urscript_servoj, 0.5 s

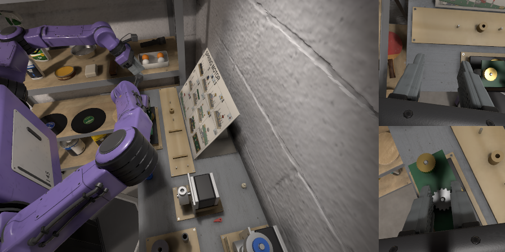R joints 106 -2 68 89 72 47 30, 468 198 116, 30 46 -84, 84 -55 0, 26. L joints 132 83 52 115 73 72 -15, 523 345 189, 45 -21 -87, -43 -90 0, 46. Torso joints 781. Base. Camera 374 -417 721, 29 54 -79, 87 -49 -2
servoj([1.8570, -0.0386, 1.1804, 1.5612, 1.2619, 0.8228, 0.5225]) # right
rq_move(184) # right
servoj([2.3002, 1.4492, 0.9022, 2.0028, 1.2687, 1.2616, -0.2595]) # left
rq_move(130) # left
set_torso([0.781])
set_base([0.000, 0.000, 0.0000])

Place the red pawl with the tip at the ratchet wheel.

servoj([1.8550, -0.0358, 1.1845, 1.5568, 1.2774, 0.8280, 0.5051]) # right
rq_move(154) # right
set_base([0.000, 0.000, -0.0001])
